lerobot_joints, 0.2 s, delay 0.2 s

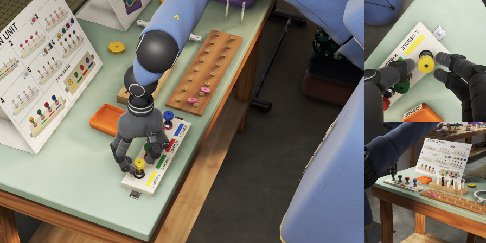R joints 116 -1 -98 109 -72 21 148, 536 236 933, 0 0 -100, 58 81 0, 31, tips 0 -28 176, 15 26 178, -15 26 178. Torso joints 544. Base. Camera -86 1071 2071, 37 -62 -69, -82 -56 6
{"j1.pos": 116.3, "j2.pos": -1.5, "j3.pos": -98.5, "j4.pos": 109.3, "j5.pos": -72.5, "j6.pos": 21.5, "j7.pos": 147.7, "grip.pos": 20, "thumb_x.pos": 0.0, "thumb_y.pos": -27.8, "thumb_z.pos": 176.3, "index_x.pos": 15.2, "index_y.pos": 25.9, "index_z.pos": 177.6, "middle_x.pos": -15.2, "middle_y.pos": 25.7, "middle_z.pos": 177.9, "t1.pos": 544.0, "forward.pos": 0.0, "left.pos": 0.0, "turn_left.pos": 0.0}

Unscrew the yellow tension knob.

{"j1.pos": 118.1, "j2.pos": -1.8, "j3.pos": -100.3, "j4.pos": 109.6, "j5.pos": -69.8, "j6.pos": 22.5, "j7.pos": 148.1, "grip.pos": 15, "thumb_x.pos": 0.0, "thumb_y.pos": -23.7, "thumb_z.pos": 176.3, "index_x.pos": 15.2, "index_y.pos": 21.9, "index_z.pos": 177.6, "middle_x.pos": -15.2, "middle_y.pos": 20.7, "middle_z.pos": 177.9, "t1.pos": 543.5, "forward.pos": 0.1, "left.pos": -0.1, "turn_left.pos": 0.0}
